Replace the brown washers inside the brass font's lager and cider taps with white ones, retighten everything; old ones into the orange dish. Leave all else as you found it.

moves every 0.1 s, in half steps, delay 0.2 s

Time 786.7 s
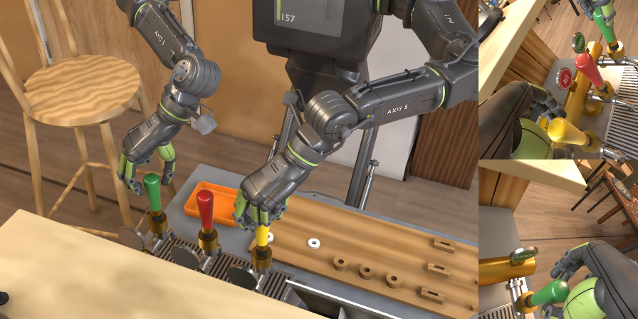C540 R460680453500600500407500463034t515523624i524572625m506572625r490540566l479539559e454623532 L510680429500600501593500538034t515478624i524429625m506429625r490460566l479461559e598635473

R500498504500508500500t499501500i500498500m500498500 Lt500499500i500502500m500502500
Rt500505499i500497500m500497499 Lt500496499i499503499m500502499
Rt501516496i499490498m499489497r500501498l500500498 L500498504498500500500t501484496i499510498m500509497r500499498l500500498
Rt503527491i498486496m499486495r500500497 Lt503473491i498514496m499514495r500500497
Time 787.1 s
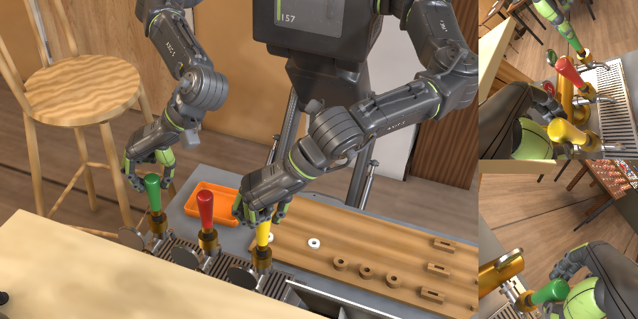C540 R460680453500600500400500500027t515526624i524568625m506569625r490540566l479539559e462625527 L510680429500600501600500501027t515474624i524432625m506433625r490460566l479461559e593638473

R500498502500484500500t503530488i498486495m499485494r500500497l500500497 L500496504500484500500t503470489i498515495m499514494r500500497l501500497
R500498502500450500500t503530488i498485495m500485494r500500497e455488528 L500496504500450500500i498515495r500500497e530480500
R500496504500426500500r500500497l501501498 L502496504500426500500m500514494r500500497l501499498
R500496506498422498500r500500497l501501498 L500496506500422500500t504472489r500500497l500499498
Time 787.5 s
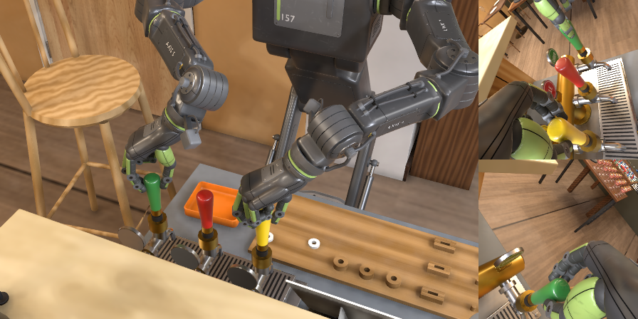C540 R460681453500600500400500495021t516529624i524565625m505566625r490540563l479539557e461625528 L510680429500600500600500505021t515472624i524434625m506436625r490460563l479461557e594637473

R498496506498422498500t502529489r500500497l500501498e440492545 L498498504500422500500r500500497l500500498
R498498504500420500500 L500498502500420500500i497515495l500500498
R500498502500418500500r500501497l500500498 L500496504500416500500r500499497l500499498
R500498502500418498500 L500496502500414500500
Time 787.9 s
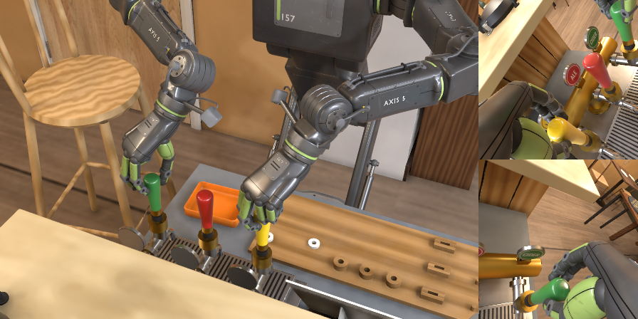C540 R460680453500600500419500442021t516529624i524565625m506566625r490540560l479541554e446622537 L510680430500600500582500558021t514471624i524435625m506436625r490460560l479460554e600630473

R500498504500416498500l500501498e462510540 L500498502500414500500
R500498504500416500500 L500496502500416500500t505472489r499499499l500499498
R500498502498416500500t501529489r499501499l500501499 L500496502500416500500
R500498502498420498500e490530505 L500496502500418500500
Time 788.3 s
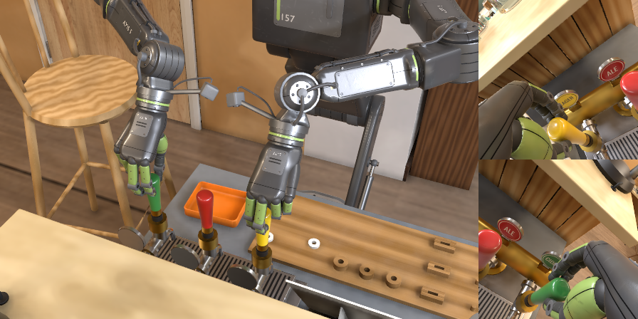C540 R460680453500600501469501405021t516529624i524565625m506566625r490541557l479541552e436624547 L510680430500600500531500595021t514471624i524435625m506436625r490459557l479459552e593625473

R500498502500422500500 L502496502500420498500i498516495r500498499
R502498502500420500500 L502496502502422498500
R504498502500420500500t501526490i498487496m499486495r500501500 L502496502500422500500t503474491i498514496m500513495
R504498502498442500500t500512497i499494499m500494498 L502496502500444500500t501488497i499506498m500506498r500501500
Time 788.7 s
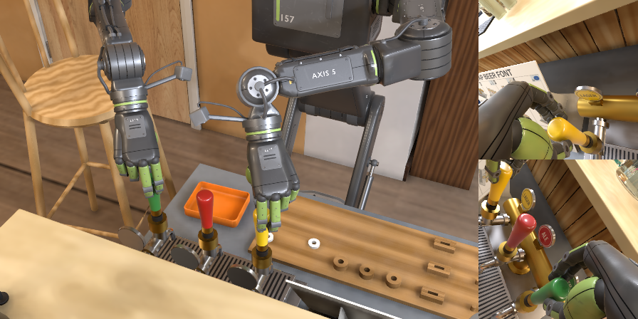C540 R459680453500600500529500404021t516529624i524565625m506566625r490542556l478542551e433630550 L510680430500600500470500596021t515471624i524434625m506436625r490458556l478458551e577625475

R504498504498474500500t500499500i500501500m500501500r500499500 L504496502500476500500t500501500i500499500m499500500
R504498504500494502500t500497500i500502500m500503500r500499500 Lt500502500i500497500m499498500
Rt500496500i500504500m500504500 Lt501504500i499495500m500496500
R504498500500524502500t499495500i500505500m500505500r500499502l500499501 L502498502500524500500t501505500i499494500m501495500r500501503l500500502e518492493
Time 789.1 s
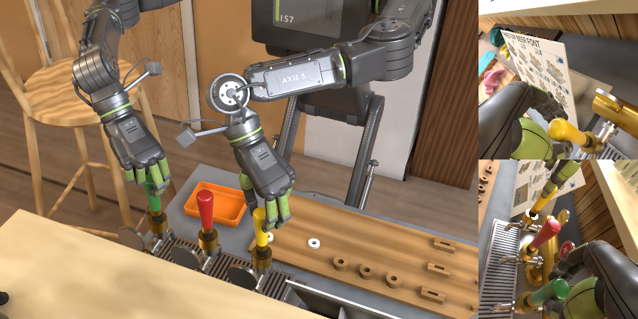C540 R459680453501600500565499424023t516528624i524566626m506567625r490542556l478542551e436636545 L509680430500600500435500576023t514473624i524434625m506435625r490458556l478458550e565628479

R502498500500558500500m500503500r500499506l501498505 L502500500500558500500i500497500r500501504l500501503
R502496502500576500500r500499505l500499503 L504498502500576500500t500502500r500501507l501502506
R504496502500578500500i499500500l501498504e493456514 L504498502500578502500i500501500m500499500l500501503e577490482
R504496502500576500500r500500502l501498503 L504498502500576502500r500500504l501502503
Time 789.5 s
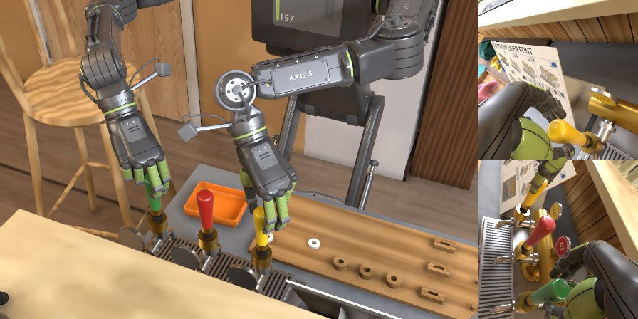C540 R459680453500600500548500412034t516523624i524571625m506572625r490540559l478541553e434633548 L509680430500600500452500588034t515478624i524428625m506430625r490459558l478458552e571626477

R504498502500580500500r500500502e510482491 L504498502500578500500r500500502l501501503
R504498500500586500500r500500502l500500502e517510477 L502498502502584500500r500500502l501501503
R502498498500588500500r500500502 L500500500502586502500r500500502
R500498500500588500500r500500502 L502500500500584502500l500500501e550514497
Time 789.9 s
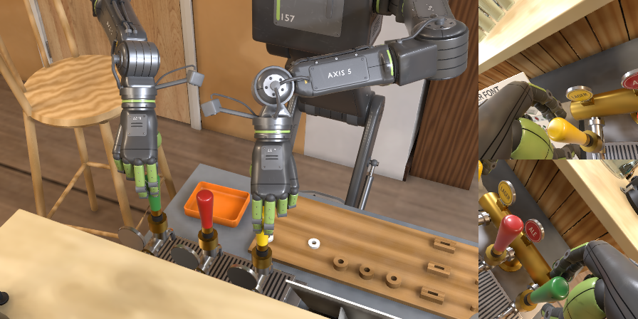C540 R460680454500600500491500400035t515522624i523571625m506572625r490540563l479538558e434626550 L510680430500600500510500600035t515478624i524429625m506429625r490460564l479461557e587625474

R502496502500584500500r500500502l500501501 L502498502500584502500l500500501
R502496502500582500500 L502496502500582502500
R502498502500580500500 L502498500500578502500
R502500502502580500500e569504447 L500498500500578500500
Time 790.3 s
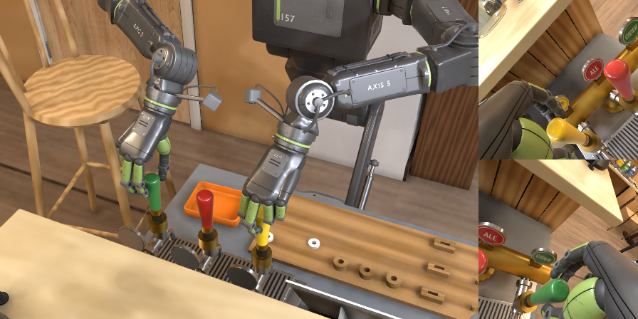C540 R460680453500600500439500421035t515522624i523571625m506572625r490540565l479539559e441625541 L510680430500600500562500579035t515478624i524429625m506429625r490460566l479461559e599628473

R502500502502580500500 L500498502500580500500
R500498502500576500500t500504500i500495500m500495500e581504450 L500496504498578500500t500496500i500504500m500505500
R500498504500548500500i500496500m500497500 L500498504498550502500m500503500
Rt500511498i500495499m500495498r500500498l501500499 Lt501489498i500505499m500505498r500500498l500500499
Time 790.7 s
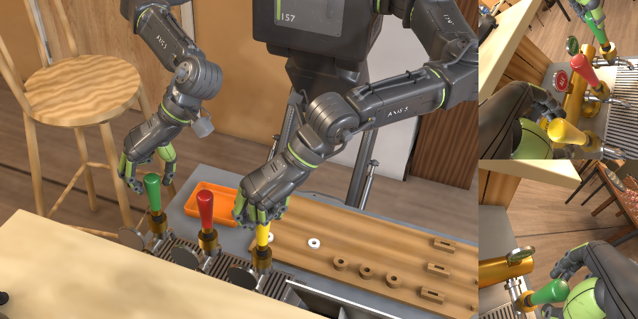C540 R460680453500600500402500478035t515522624i523571625m506572625r490540566l478539559e455626530 L510680429500600501597500523035t515478624i524429625m506429625r490460566l479461560e597635473

Rt500504500i500495500m500495500r500501500l501500500 Lt500497500i500505500m500505500r500501500l500499500
R500498506500500500500t500498500i500498500m501500500 L500498506500500498500t500503500i500499500
Rt501509498i499495499m500495499r500500499l500500499 Lt500493499i499504499m500502499r499500500
Rt502522493i499491497m500491496r500500497l500500497 L500498502t502479494i499508497m499506496r500500497l500500498
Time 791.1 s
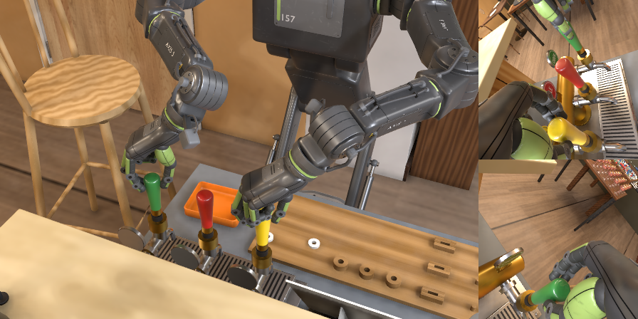C540 R460680453500600500400500499025t515527624i524566625m506568625r490540565l479539559e462626527 L510680430499600500600501501025t515473624i524433625m507434625r490460565l479461559e594637473

Rt502524493i499491497m499490496 Lt502476492i499510497m499507496
Rt501521494i499490497r500500497l501500498 Lt502481494r500500497l501500497
Rt501520494m500490496r500500497l501501498 L498496504t502481494i498512497m500509497r500500497
R498496504t501520493i498489497m500489496l500500498 L498494506t502481494r500500497l501499498
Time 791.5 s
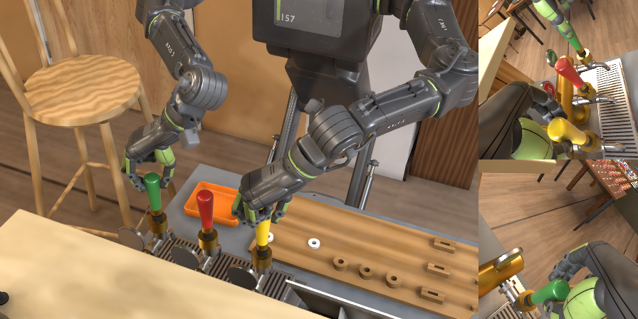C540 R460680453500600500400500500022t516528624i524565625m506567625r490540564l479540557e462626527 L510680429500600501600500501023t515471624i524433625m506435624r490460564l478460558e593637473

Rt501521493r500500497l500500498 L498494504t502480494m500510497r500500497l500500498
Rt501522493l500500498 Lt502479493r500500497l500500498
Ri499488496r500501497l500501498 Lt502478493i499513496m500510496l500500498
Rt502523492m500488495l500501498 Lr500499498l500499498
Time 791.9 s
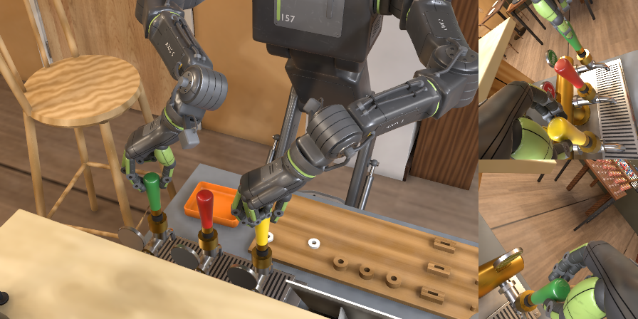C540 R460680453500600500400500499022t516529624i523565625m506566625r490540560l479540554e462626527 L510680430500600501600500501022t515471624i523433625m506435625r490460560l479460555e593637473

R500496506500488500500t502524491 L500494504500488500500t502477492i498513496l500499498
R500496504500456500500i498488496r499501499l500501499 L500494504500456500500t503476491m499511495r500499499l500499498e526484499
R498496504498430500500t502525491i498487496m500487495l500501499 L500496506498430500500i498514496r500499499
R498496506498422500500t502526491r500501499 L500496506498424500500t503475491
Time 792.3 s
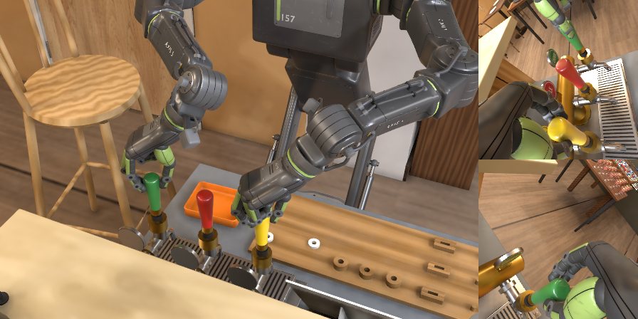C540 R460680453500600501400500496022t516529624i524564625m506566625r490541557l479541552e461626528 L509680429500600501600500504022t515471624i524434625m506435625r490460558l478459552e594637473

R500496506500422500500t502528489i497486495m499486494r500501499 L500496506500422500500t504473489i498515495m500513494r500499499e504462502
R500498504500422500500e446502547 L500496504500420500500r499499499
R500498502500418500500r500501499 L500496502500416500500i497515495r499499499
R498496502500414498500i498485495 L500496502500412500500t504473490r500498499
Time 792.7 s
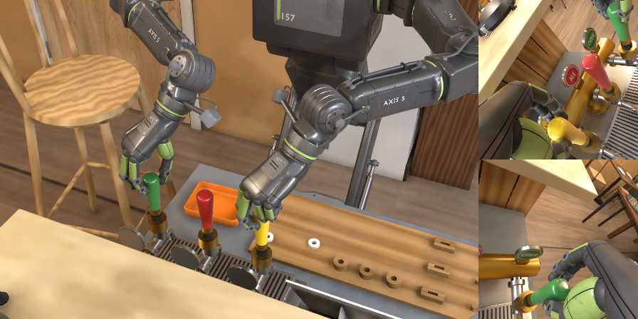C540 R460680453500600500418500443021t516529624i524565625m506566625r490542556l478542551e446624537 L509680430500600500583500556021t515471624i524434625m506435625r490459557l478459551e600629473

R498498504500414498500e460512542 L498496502500412500500
R500498504498414498500e470506535 L500496502500414500500
R500498502498416498500 L500496502500416500500
R500498502500420500500 L502496502500418500500
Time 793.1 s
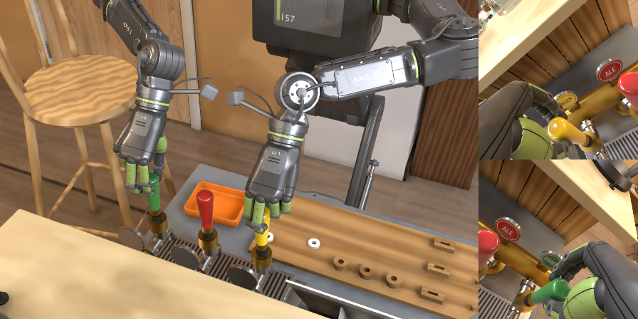C540 R460680453500600501467501405021t516529624i523565625m505566625r490543556l478542551e436626547 L509680430500600500533500594021t515471624i524434625m506435624r490457556l478459551e592624474

R502496502500422500500 L502496502500420500500
R502496502500422498500 L502494502500420500500
R502496502500420498500t501526490i498486495 L502494502500420500500t504474490m500512495
R504496502498440500500t500513496i499493498m500493498 L502496504500442500500t502487496i499507498m500506498
